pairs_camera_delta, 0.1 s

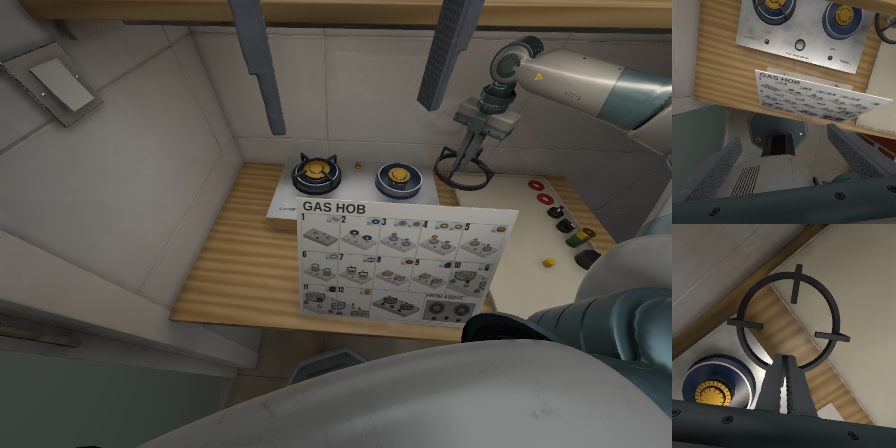R 364 -173 658, 0 60 80, 65 61 -46, 8. L 19 -103 190, 1 60 80, 96 -22 16, 128. Base. Camera 586, 0 -60 -80

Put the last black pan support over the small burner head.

R: position x=-65 y=-12 z=-21 rotation rx=+0.3 ry=+0.1 rz=-0.1 grip=-8 | L: position x=+0 y=+0 z=+0 rotation rx=+0.1 ry=+0.0 rz=+0.0 | base forward=+0 left=+0 turn_left=+0.0
